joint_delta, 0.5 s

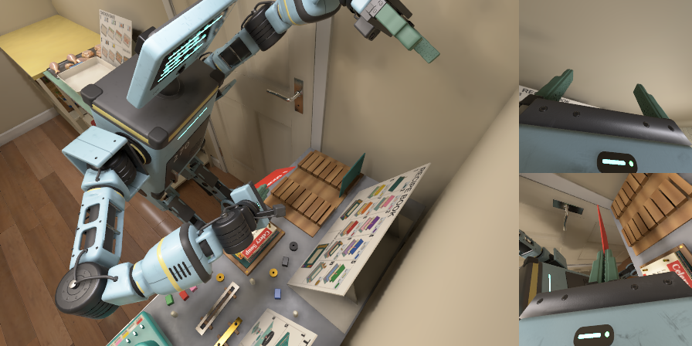R joints 114 56 -81 108 -40 57 -3, 468 -112 216, -13 87 -47, 58 -32 -75, 2. L joints 155 2 -92 30 113 -50 32, 734 3 587, 77 -54 -34, -32 -78 54, 110. Torso joints 376. Base. Camera 711 -472 811, -36 53 -77, 89 44 -12

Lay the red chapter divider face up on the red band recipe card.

R414579496396632657464498 L501496502492502497496500 T499 B500500500
